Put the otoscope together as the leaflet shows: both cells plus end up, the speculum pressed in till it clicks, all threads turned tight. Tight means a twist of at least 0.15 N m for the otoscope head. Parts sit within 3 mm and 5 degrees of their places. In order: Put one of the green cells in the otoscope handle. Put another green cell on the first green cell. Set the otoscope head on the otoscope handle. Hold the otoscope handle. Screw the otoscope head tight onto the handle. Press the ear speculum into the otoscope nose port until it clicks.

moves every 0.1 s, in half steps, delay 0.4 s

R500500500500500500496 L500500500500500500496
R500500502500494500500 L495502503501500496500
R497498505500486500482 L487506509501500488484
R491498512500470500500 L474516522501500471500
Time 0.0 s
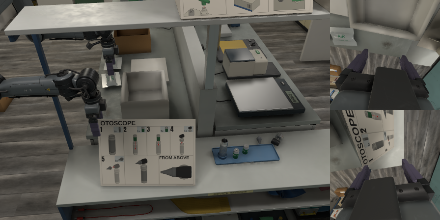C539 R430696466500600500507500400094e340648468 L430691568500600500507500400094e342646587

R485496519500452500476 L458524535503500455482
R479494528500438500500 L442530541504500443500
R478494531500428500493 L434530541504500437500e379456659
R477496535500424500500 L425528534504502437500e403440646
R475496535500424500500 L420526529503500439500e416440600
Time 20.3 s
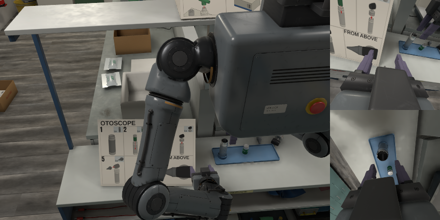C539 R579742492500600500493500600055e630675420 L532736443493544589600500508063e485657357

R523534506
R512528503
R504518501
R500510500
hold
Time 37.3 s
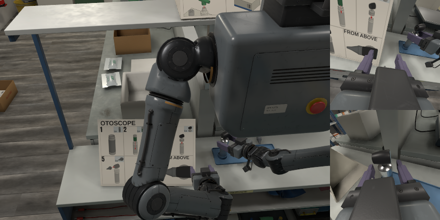C539 R564743491444531577581500559066e651671405 L532736443493544590600500508063e486657358

R500488500489498487500
R502478499480496474500
R503468497471492461500
R502464494468486450500
R502466494468476442500 L501500502
R501480496477464440500 L513504512
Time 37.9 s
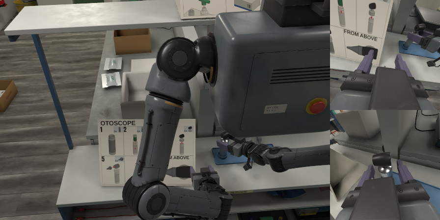C539 R564741491446539574580498560066e655670405 L532736443493544590600500508063e486657358

R502494501486454443500 L531510523502502501500
R501502502490448445500 L554516539
R499504502489444449500 L572522555502502501500
R501504502485444455500 L580524565502504501500
R501504502484444460500 L579526567502504499500
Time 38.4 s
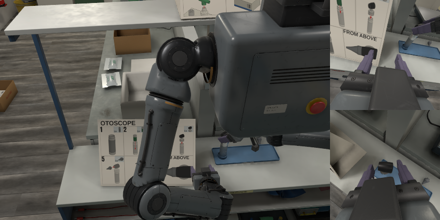C539 R564733490463579549558479578066e658670416 L534736445493544590600500508063e489659359

R498504499484446467500 L570530571502502499500
R498504499483450471500 L562532577502502501500
R498502499484456475500 L550532584
R496502499484462481500 L533532585
R498502499485466486500 L520528580
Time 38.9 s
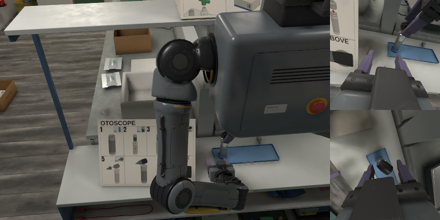C539 R565734490482595524500475597066e645673425 L554743461496541591600500505063e509668372

R498502499487472488500 L510520571
R498500499490478489500 L503514557e511508551
R500500500492482492460 L503508544498502499460
R500500500495488497460 L500504529500500500460
R498500499497494497460 L500502516500500500460
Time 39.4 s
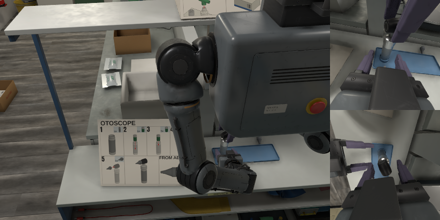C539 R565735490495600506460492591066e625674426 L564751484496540592600500504063e523672390

R502500499499498498500 L500500506
L498500501500500500460
R498500499500500500460 L500500500500500500460
R500500500500500500461 L500500500500500500490
L500500500500500500490
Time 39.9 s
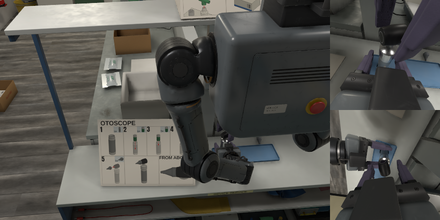C539 R565735490500600500449500586060e620674427 L565753493497540591600500504051e523673397

L500500500500500500490
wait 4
R498490499 L500494500
R498482499 L501490498
R498486499 L501494498
R499492502500492500500 L500500500
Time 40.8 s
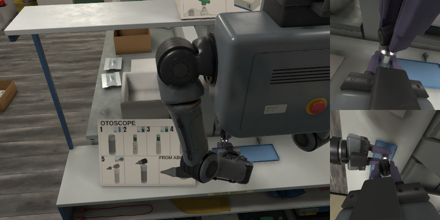C539 R565735490500600500449500586029e620674427 L564753493497540591600500504034e523673397

R499494502500456500500
R499498502502416501500
R499500502500398500500
R501500502500396500500e492496508
R500500500500394500500e502500499
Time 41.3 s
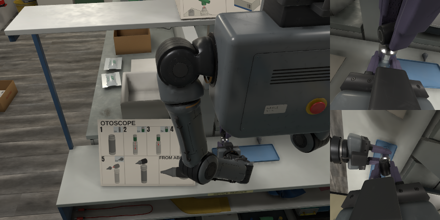C539 R565732490500600499443501582029e617674426 L564751493497541591600500504034e523673396

R502500499500394500500e503500497
R500500500500394500500e502500499
R499500502500396500500e502500499
R500500500500396500500e500500500
R500500500500400500500e499498502
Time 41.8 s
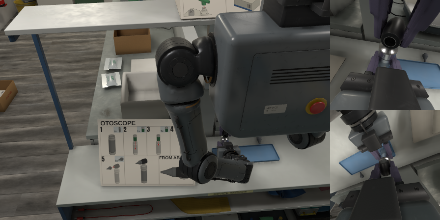C539 R565732490500600500400500499029e616673428 L564751493497541591600500504034e523673396

R500500500500424500500
R502500501500454500500e499500502
R501504502500478500500
R502510501
hold
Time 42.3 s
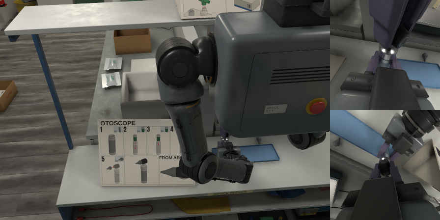C539 R564732490500600500448500415029e616673429 L564751493497541591600500504034e523673396

R500502500500508500500
R500502500500546500500
R500502500500584500500
R500502500501602498500
R502500501501606498500
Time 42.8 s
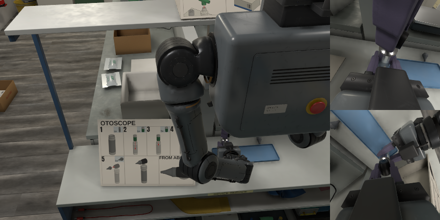C539 R565733490500600500456500410029e617673430 L565751493497541591600500504034e523673396

R502500501502604501500
R502502501500604500500
R500502500500604500500
R498500499500604500500
R500500500500604500500
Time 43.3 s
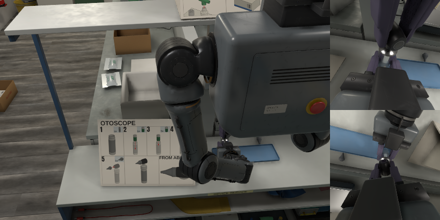C539 R565733490500600500402500481029e620674425 L564751493497541591600500504034e523673396

R500500500500604500500
R498502499500602500500
R498502499500602500500
R499500502501604502500
R499500502501604502500
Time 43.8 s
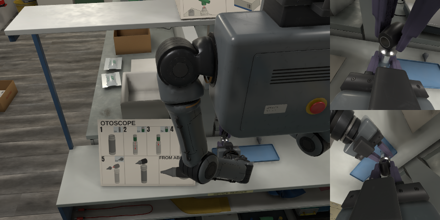C539 R565733490500600500425500566029e623674422 L564751493496541591600500504034e523673396

R499500502502602501500
R498502501500602500500
R498502501502604501500
R499500502502604501500
R499500502502604501500
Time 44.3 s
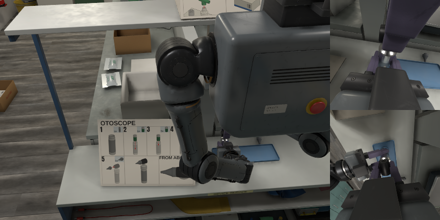C539 R565733490500600500514500599029e624675422 L564751493497540591600500504034e523673396

R499500502500604500500
R499500502500604500500
R499502502500604500500
R499502502502604501500e481496518
R499500502502602501500
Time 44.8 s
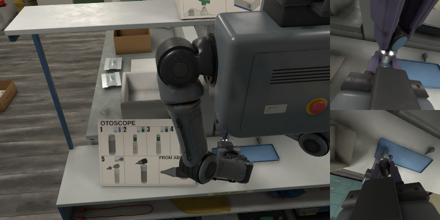C539 R565733490500600500591500541029e623674424 L564751493497541591600500504034e523673396

R499500502500602500500
R499500502500604500500
R499500502502604501500e486496507
R499500502502604501500e494498498
R501502502502604501500e499500496
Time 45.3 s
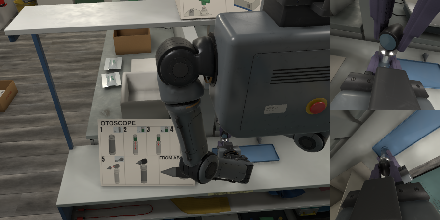C539 R565733490500600500578499438029e619673429 L565751493496541591600500504034e523673396

R499500502502604501500e499500496
R499500502502604501500e501500496
R500500500502604501500e499500496
R500500500502604501500e501500496
R500500500501600498500e501502498
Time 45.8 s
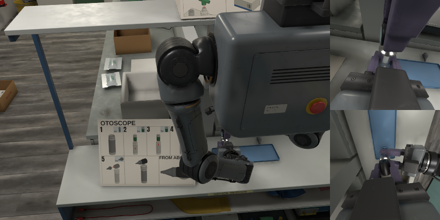C539 R565734490500600499500499400029e617673430 L565751493497540591600500504034e523673396

R501500502501574498500
R499500502502546501500
R500500500502522501500e502502499
hold
R502500501
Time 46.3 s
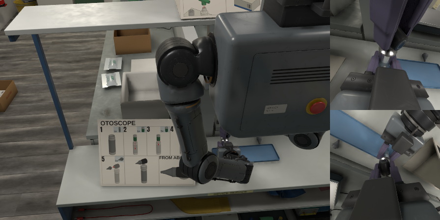C539 R565733490500600499418500442029e617673430 L565751493497540591600500504034e523673396

hold
hold
hold
L500500500500500500510
L500500500500500500507
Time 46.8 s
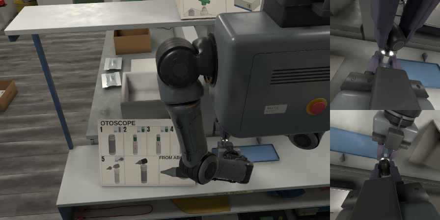C539 R565734490500600500411500455029e617673430 L565751493497540591600500504034e523673396

hold
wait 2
L500500500
R500498500500474500500
R499498502500432500500
R500498500500402500500
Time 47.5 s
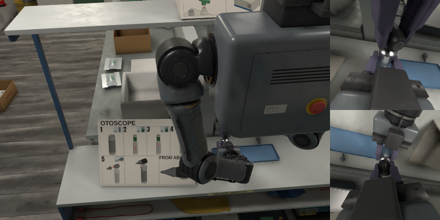C539 R565734490500600500411500455029e617673429 L564751493497540591600500504041e523673396

R500498500500394500500
R500500500500394500500
R500498500500394500500
R500498500500392500500
R502498501500394500500
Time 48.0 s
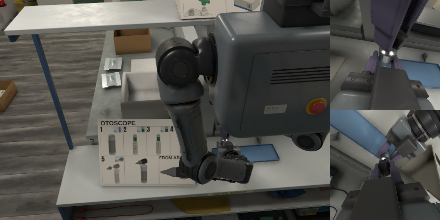C539 R565734490500600500457500409029e620674427 L564751493497540591600500504041e523673396

R499498502499394502500
R499498502499394502500
R500498500500394500500
R500498500500392500500
R500498500500392500500
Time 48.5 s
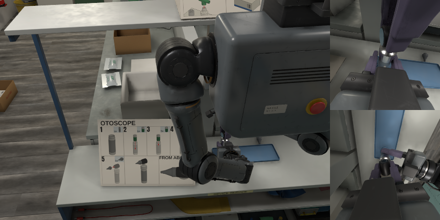C539 R565734490500600500564500423029e624675424 L564751493497540591600500504041e522673396

R500498500500394500500
R500498500500394500500
R499498502500394500500
R500498500500394500500
R500498500500394500500
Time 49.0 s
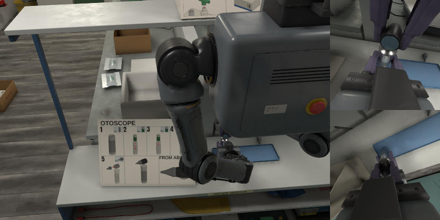C539 R565734490500600500600500505029e624675422 L564751493497540591600500504041e523673396

R500500500500394500500
R499498502500392500500
R499498502500392500500
R500498500500394500500e482494520
R500498500500394500500
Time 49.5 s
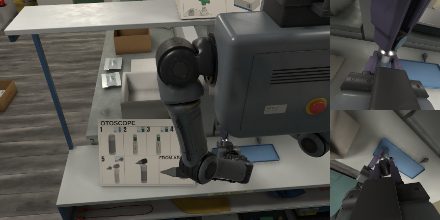C539 R565734490500600500548500588029e623675422 L564751493497540591600500504041e523673396

R499498502498394499500
R498498499498394499500
R498498499500392500500e490496516
R502500501500392500500e498498508
R502498501500394500500e498500501
